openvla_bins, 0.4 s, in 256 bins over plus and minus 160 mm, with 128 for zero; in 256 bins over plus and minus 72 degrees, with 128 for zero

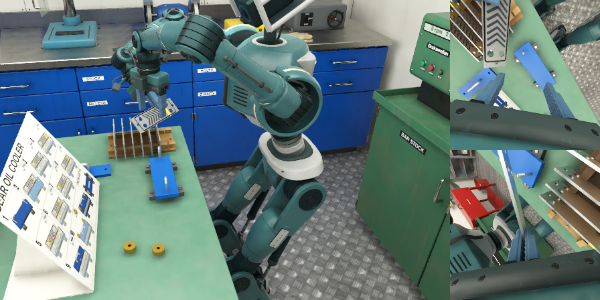R -221 -141 1372, 60 80 5, -60 41 68, 3. L -217 -121 1208, -2 85 52, 82 31 -49, 72. Base. Camera 750, 2 -85 -52

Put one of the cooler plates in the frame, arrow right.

130 138 103 106 167 124 0 118 119 142 127 156 145 167 128 128 128
